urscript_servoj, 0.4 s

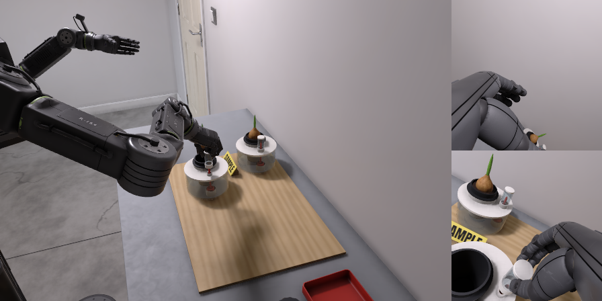R joints 53 53 -73 111 27 -73 98, 536 -218 171, 11 19 -98, 87 -50 0, 17, tips 13 24 105, 20 54 105, 6 54 105, -8 36 47, -18 35 43. L joints 11 49 2 119 79 -43 83, 528 218 418, 27 -96 -3, -93 -27 27, 81, tips 13 10 103, 18 -89 104, 3 -89 105, -11 -90 102, -24 -88 86. Torso joints 896. Base. Camera 22 -961 746, 52 67 -53, 77 -63 -4
servoj([0.9262, 0.9269, -1.2817, 1.9420, 0.4689, -1.2825, 1.7049]) # right
rq_move(200) # right
set_thumb([0.013, 0.024, 0.105]) # right
set_index([0.020, 0.054, 0.105]) # right
set_middle([0.006, 0.054, 0.105]) # right
set_ring([-0.008, 0.036, 0.047]) # right
set_little([-0.018, 0.035, 0.043]) # right
servoj([0.1969, 0.8514, 0.0363, 2.0804, 1.3782, -0.7585, 1.4497]) # left
rq_move(0) # left
set_thumb([0.013, 0.010, 0.103]) # left
set_index([0.018, -0.089, 0.104]) # left
set_middle([0.003, -0.089, 0.105]) # left
set_ring([-0.011, -0.090, 0.102]) # left
set_little([-0.024, -0.088, 0.086]) # left
set_torso([0.896])
set_base([0.000, 0.000, 0.0000])

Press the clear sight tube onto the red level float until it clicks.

servoj([0.8842, 0.9013, -1.2987, 1.8931, 0.4135, -1.2477, 1.7192]) # right
rq_move(247) # right
set_thumb([0.015, 0.046, 0.097]) # right
set_index([0.018, 0.044, 0.102]) # right
set_middle([0.005, 0.042, 0.100]) # right
set_ring([-0.008, 0.035, 0.048]) # right
servoj([0.1961, 0.8515, 0.0371, 2.0805, 1.3793, -0.7583, 1.4487]) # left
set_base([0.000, 0.000, 0.0001])
